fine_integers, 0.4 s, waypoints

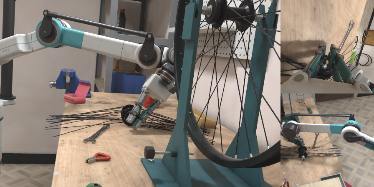R 797 126 42, -28 -50 -82, -64 -54 55, 14. Camera 1303 -673 275, -52 84 -15, 84 54 10
79666,12647,4190,23234,-9997,-780,1406

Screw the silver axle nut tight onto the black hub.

79636,12673,4166,23173,-10016,-815,2422
